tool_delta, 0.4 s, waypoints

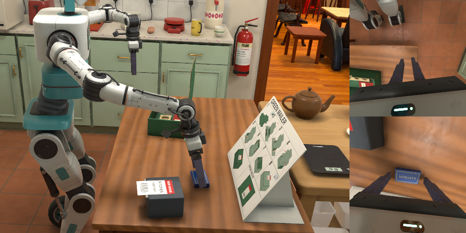R 125 783 1246, 24 97 4, -13 -1 99, 116. L -178 667 2010, 4 100 1, -16 0 99, 26. Base. Camera 1614, 2 41 91, 100 -5 0

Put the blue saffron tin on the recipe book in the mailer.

R503499515500500500469 L500500500 B500500500
